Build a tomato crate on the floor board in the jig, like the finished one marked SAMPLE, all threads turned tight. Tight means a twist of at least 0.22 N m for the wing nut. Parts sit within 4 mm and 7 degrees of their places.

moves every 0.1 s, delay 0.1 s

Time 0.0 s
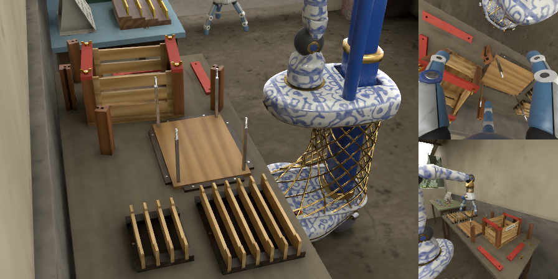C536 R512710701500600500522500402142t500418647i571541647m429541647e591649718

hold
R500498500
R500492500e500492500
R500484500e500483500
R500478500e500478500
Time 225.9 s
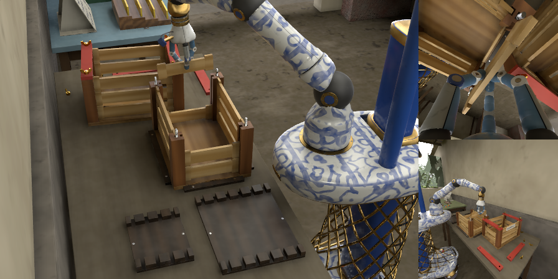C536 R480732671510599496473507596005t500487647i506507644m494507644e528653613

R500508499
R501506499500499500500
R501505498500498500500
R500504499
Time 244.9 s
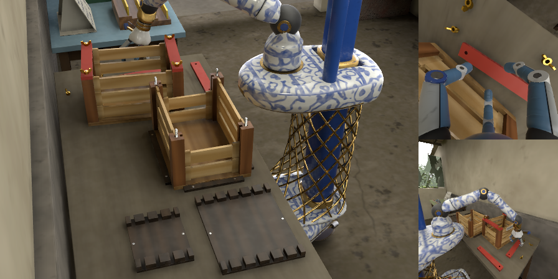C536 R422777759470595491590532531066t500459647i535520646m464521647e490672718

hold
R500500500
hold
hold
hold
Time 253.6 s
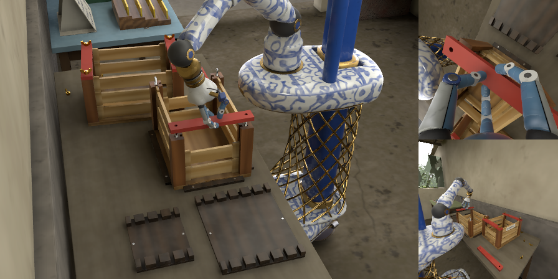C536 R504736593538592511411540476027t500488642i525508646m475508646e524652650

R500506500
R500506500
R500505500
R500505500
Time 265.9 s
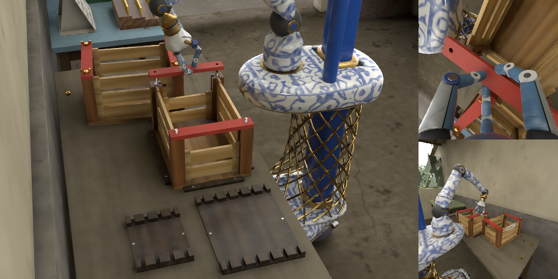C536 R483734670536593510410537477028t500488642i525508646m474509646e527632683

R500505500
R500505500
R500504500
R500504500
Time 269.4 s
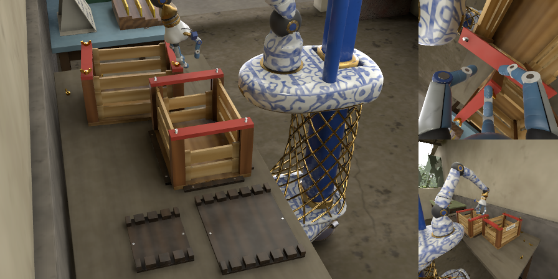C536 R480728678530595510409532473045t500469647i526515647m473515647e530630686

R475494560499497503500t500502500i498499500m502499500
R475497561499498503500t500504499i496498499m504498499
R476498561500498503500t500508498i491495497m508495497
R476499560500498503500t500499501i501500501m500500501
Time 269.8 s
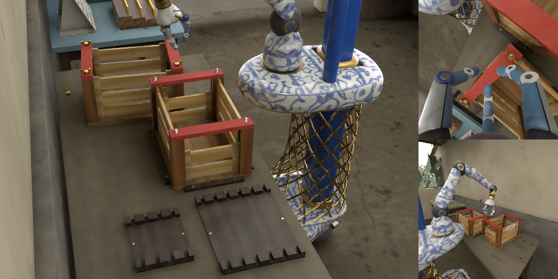C536 R470725703526596508409527468037t500474646i523513646m477513646e528630694

R476501561500497504500t500497501
R476504561499497504500i505503502
R476510560499497505500
R475516559499496505500t500499500
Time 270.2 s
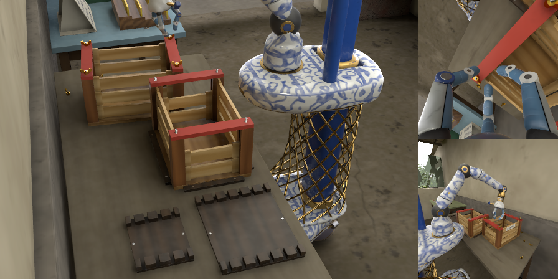C536 R460726729521598507409522465039t500473647i524514647m477513647e520634702

R476522557499496506500
R478528555499496506500
R479534552499496506500
R479539549498496506500
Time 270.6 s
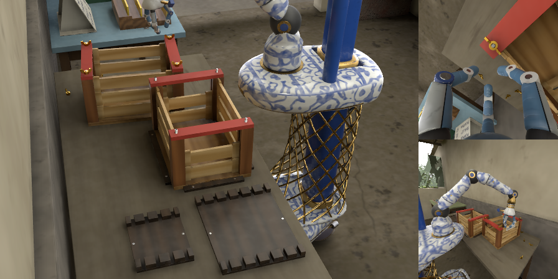C536 R450736754514599506410515459040t500472647i524514647m476514647e510643713

R481544545498497506500
R483549542499497505500
R484552538499497505500
R485555534498497505500
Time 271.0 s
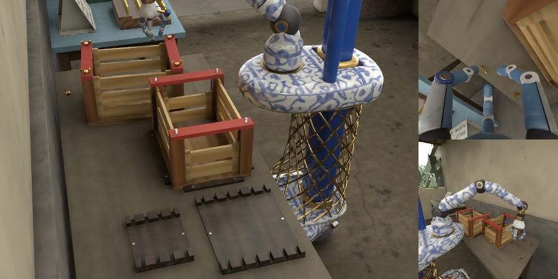C536 R442756773508600503411508454040t500472647i524514647m476514647e501659728

R487554530498497505500
R489550525499497505500
R492540517500498504500
R494527510500499503500
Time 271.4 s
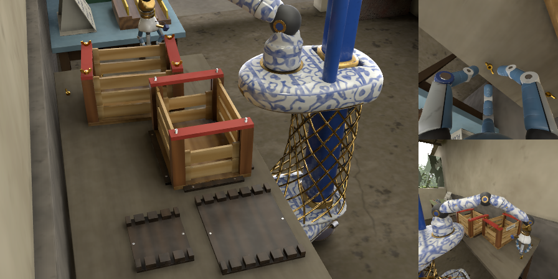C536 R437777785502600500413502450040t500472647i524514647m476514647e496679740

R497514504
R499505501
R500501500500500501500
hold
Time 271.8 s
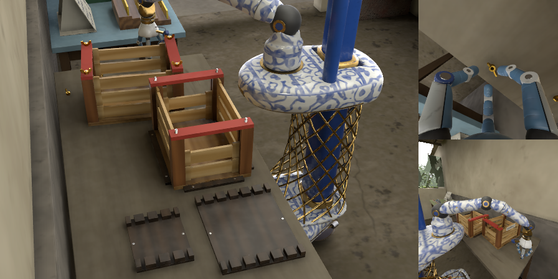C536 R436782787500600500414500450040t500472647i524514647m476514647e495686743

hold
R497507497500498500500
R495514495500496500500
R496518496
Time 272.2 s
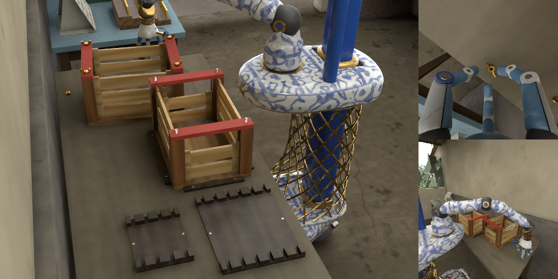C536 R435785786500600500415500448040t500472647i524514647m476514647e495687743

R498518498
R499515499
R500511499
R500505500
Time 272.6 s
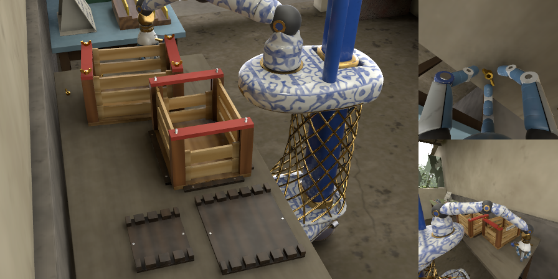C536 R434792786500600500415500447040t500472647i524514647m476514647e494693743

hold
R500502500m499501500
hold
Rt500503500i498499500m502499500
Rt500505500i496498500m504498500
Rt500505500
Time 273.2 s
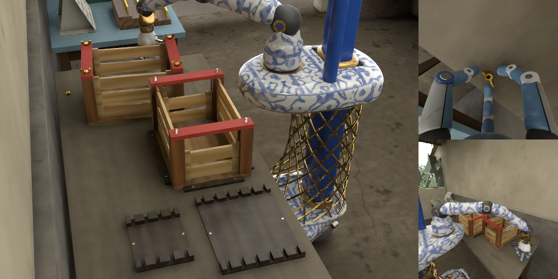C536 R434792785500600500415500447038t500473647i524514646m477513647e494693743

Rt500505500i496498500m504498500
Rt500505500i496498500m504498500
Rt500505500i496498500m504498500
Rt500505500i496498500m504497500
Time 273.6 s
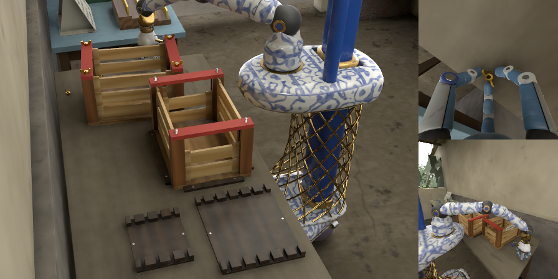C536 R434792786500600500415500447027t500479647i519511646m481511647e494693743

Rt500505500i496498500m504497500
Rt500505500i496498500m504497500
Rt500505500i496498500m504498500
Rt500505500i496497500m504498500
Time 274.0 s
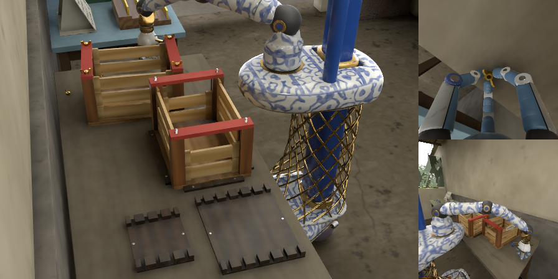C536 R434792786500600500415500447017t500485647i515509646m486508647e494693743

Rt500501500i500499500m504498500
Rt500502499i498498499m502499499
Rt500505497i494496496m506497496
Rt500509495i489494494m509495494
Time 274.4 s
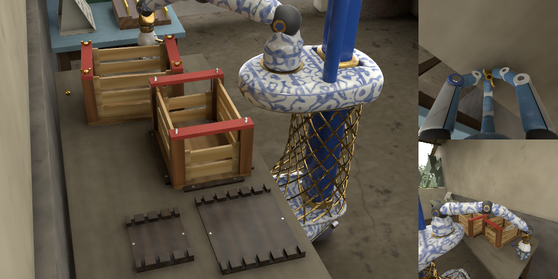C536 R434792786500600500415500447013t500486647i514508647m488507647e494693743

Ri489493494m510495494
hold
Ri490494495m509495495
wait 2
R501491497
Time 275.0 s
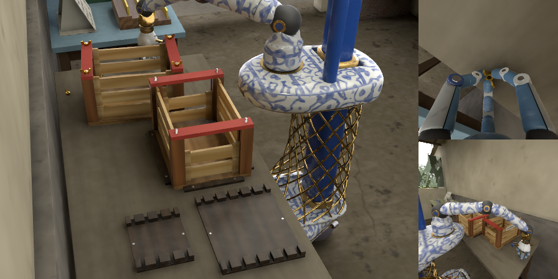C536 R434792786500600500415500447011t500488646i513508646m489506646e494694743

R502478492
R503463482
R505453473
R507447467
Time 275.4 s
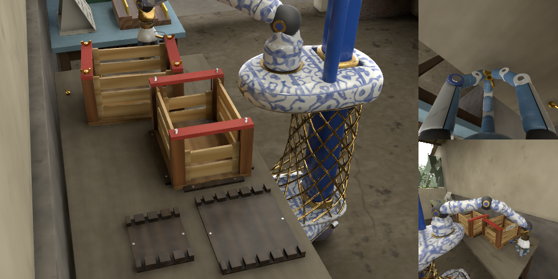C536 R435784782499600500415500447011t500488646i513508646m489506646e495683740

R508444465
R507443464e514453471
R507444463e516458471
R508447460e519462472
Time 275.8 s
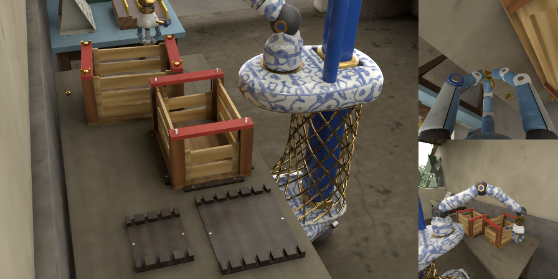C536 R438760767499600501416500447011t500488646i513508646m489506646e500660729

R510450458e521465472
R510454453
R510460448499497499500
R511468446499484499500
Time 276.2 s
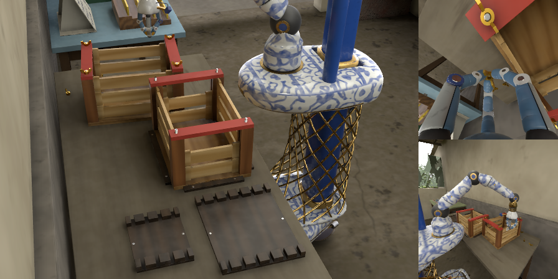C536 R442739749499600501416500447011t500488646i513508646m489506646e510644716

R511474447500470499500
R511481445500462499500
R511487443500460499500
R511492445500460499500
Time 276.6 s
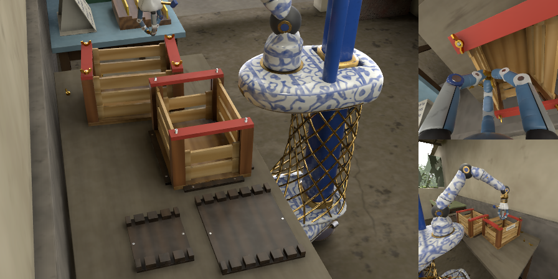C536 R446728726499600501441500419011t500488646i513508646m489506646e520634708

R510496448499461499500
R509500452499461499500
R509501456500461499500
R509501455500461499500
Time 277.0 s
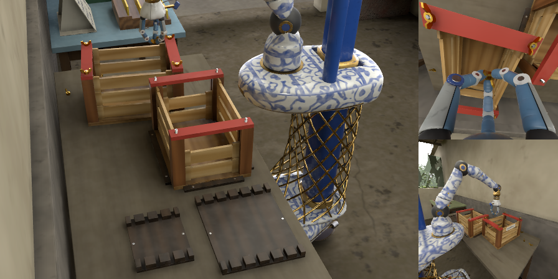C536 R451726703499600500497500400011t500488646i513508646m489506646e526631703

R510501451500464499500
R511501444499478500500
R512502438499492500500
R513502436
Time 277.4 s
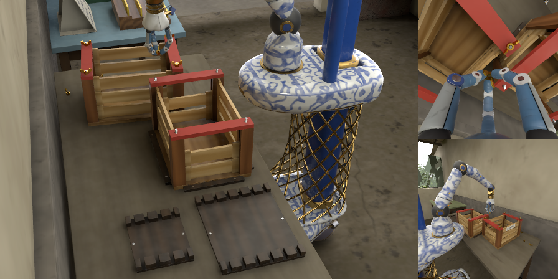C536 R455726682500600500544501410011t500488646i513508646m489506646e527630698

R513502435
R513503435
R512503435
R513503435
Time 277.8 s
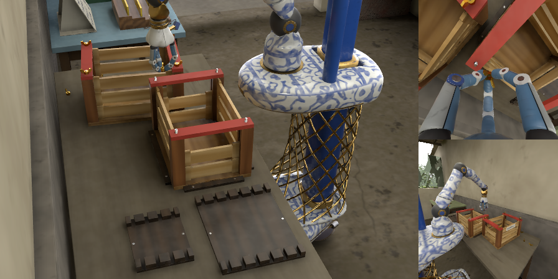C536 R461727654500600500545500411011t500488646i513508646m489506646e526632689

R513503436
R513504436
R513504436
R513503436
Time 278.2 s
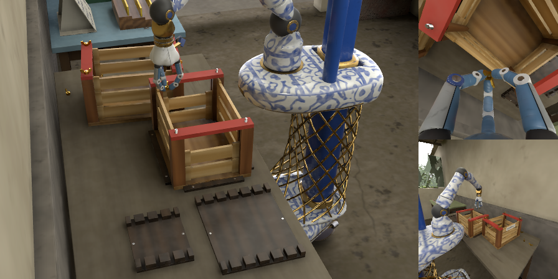C536 R466729625500600501545500411011t500488646i513508646m489506646e522637677

R513503436
R512504439
R511504445i489493495m509496496
R508503458
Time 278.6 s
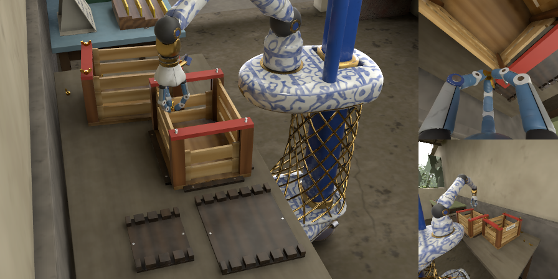C536 R472730598500600501545500411011t500488646i513508646m489506646e519648661

R506502472
R503501487
hold
hold
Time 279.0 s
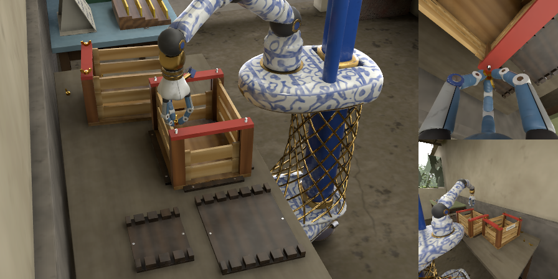C536 R474731585500600500545500411011t500488646i513508646m489506646e518655652

R499499501
hold
hold
R500505501
